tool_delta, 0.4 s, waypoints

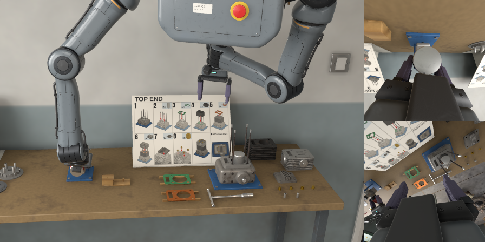R 141 597 1694, 0 100 0, 97 0 -23, 94. L -363 835 1582, -19 58 79, -98 -17 -12, 57. Base. Camera 927, 1 38 92, 100 -3 0

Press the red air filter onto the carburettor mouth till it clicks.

R504499498500500500500 L494500510500498500489 B500500499
